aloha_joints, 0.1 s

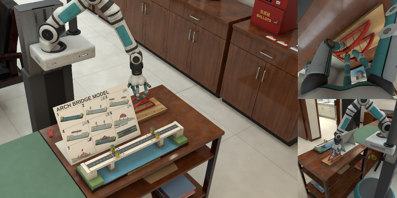R joints -43 40 111 -14 23 56, 452 331 90, 14 0 -99, 99 0 14, 28, tips 0 -22 147, 113 -37 129, 13 18 146, -13 18 147, -113 -36 129. Torso joints 767. Base. Camera 1838 -692 1310, -64 51 -58, 59 80 5
[-0.747, 0.706, 1.941, -0.251, 0.403, 0.975, 0.18, 0.000, -0.022, 0.147, 0.113, -0.037, 0.129, 0.013, 0.018, 0.146, -0.013, 0.018, 0.147, -0.113, -0.036, 0.129, 0.767, 0.000, 0.000, 0.000]

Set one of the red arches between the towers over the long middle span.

[-0.747, 0.706, 1.941, -0.251, 0.403, 0.975, 0.12, 0.000, -0.017, 0.147, 0.113, -0.037, 0.129, 0.011, 0.014, 0.146, -0.010, 0.013, 0.147, -0.113, -0.036, 0.129, 0.767, 0.000, 0.000, 0.000]
